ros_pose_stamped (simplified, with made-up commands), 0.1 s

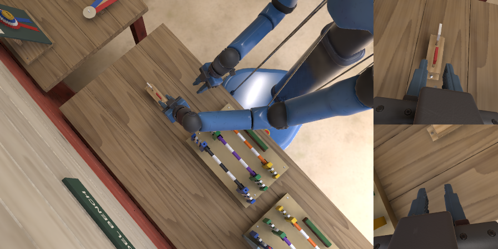R 420 -133 86, 56 2 -83, -5 -100 -5, 30. L 575 -136 103, 20 -70 -69, -96 -27 -1, 28. Base. Camera 658 224 1506, -8 -16 -98, -90 44 0
right_pose: {position: {x: 0.4199, y: -0.1329, z: 0.0860}, orientation: {x: -0.956, y: 0.032, z: -0.292, w: 0.019}}
right_gripper: {position: 0.0298}
left_pose: {position: {x: 0.5753, y: -0.1362, z: 0.1033}, orientation: {x: 0.732, y: -0.555, z: 0.317, w: 0.237}}
left_gripper: {position: 0.0282}
base: {forward: 0.0000, left: 0.0000, turn_left: 0.000}

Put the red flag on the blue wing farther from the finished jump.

right_pose: {position: {x: 0.4199, y: -0.1323, z: 0.0862}, orientation: {x: -0.956, y: 0.032, z: -0.292, w: 0.018}}
right_gripper: {position: 0.0302}
left_pose: {position: {x: 0.5768, y: -0.1424, z: 0.0960}, orientation: {x: 0.732, y: -0.554, z: 0.317, w: 0.237}}
base: {forward: 0.0000, left: 0.0001, turn_left: 0.000}
